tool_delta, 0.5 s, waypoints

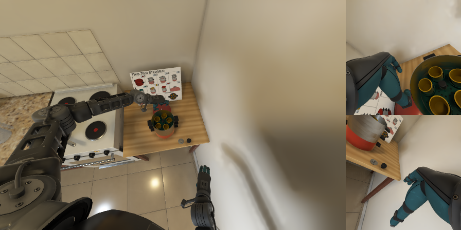R 165 763 -23, 20 98 8, 23 -13 96, 96, tips 15 -12 123, 21 106 124, 4 106 125, -13 107 122. L -76 720 428, 15 99 1, -90 14 -41, 35, tips 16 -13 113, 15 -81 115, 6 -43 74, -10 -40 66. Base. Head 25 63. Camera 1740, 0 89 45, 100 0 0

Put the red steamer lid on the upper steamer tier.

R500500500i500500500r500500500 L464498517508522455483t501490493i502514493m500500500r500500499 B500500500
